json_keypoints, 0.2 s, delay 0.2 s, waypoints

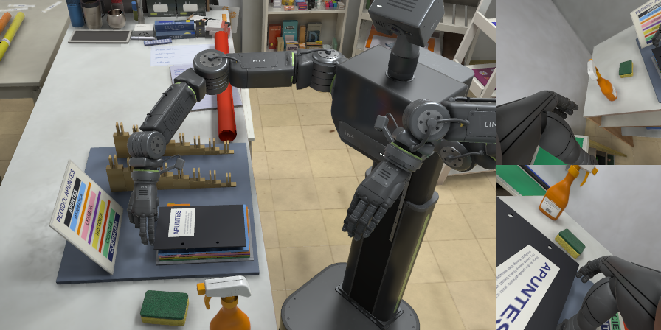R 657 -207 60, 6 8 -99, 68 73 10, 70, tips 12 -2 104, 20 81 105, 5 81 105, -8 34 55, -18 33 50. L 444 222 306, 0 0 -100, -100 0 0, 81, tips 13 10 103, 18 -89 104, 3 -90 105, -11 -90 102, -24 -88 86. Base. Camera 1038 564 990, -50 -56 -66, -75 66 1
{"right": {"points": [649.7, -216.7, 179.2, 626.7, -239.6, 55.2, 688.2, -173.9, 64.6], "thumb": [12.2, -2.3, 104.4], "index": [20.0, 80.7, 105.2], "middle": [5.3, 80.8, 105.1], "ring": [-8.3, 33.7, 55.4], "little": [-17.9, 32.8, 50.0]}, "left": {"points": [443.8, 221.9, 425.8, 393.3, 221.8, 305.9, 493.9, 221.9, 305.7], "thumb": [12.6, 10.3, 103.3], "index": [17.8, -89.0, 104.3], "middle": [3.4, -89.5, 105.2], "ring": [-10.6, -90.1, 102.1], "little": [-23.7, -87.9, 85.7]}, "base": [0.0, 0.0, 0.000]}

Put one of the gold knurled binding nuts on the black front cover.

{"right": {"points": [642.6, -211.9, 178.7, 619.8, -234.4, 54.8, 680.6, -169.5, 64.0], "thumb": [12.3, -2.0, 104.4], "index": [20.0, 80.8, 105.2], "middle": [5.3, 80.9, 105.1], "ring": [-8.3, 34.5, 54.9], "little": [-17.4, 32.9, 49.4]}, "left": {"points": [443.3, 222.8, 425.8, 392.9, 222.8, 305.8, 493.5, 222.9, 305.8]}, "base": [-0.1, -0.1, 0.000]}
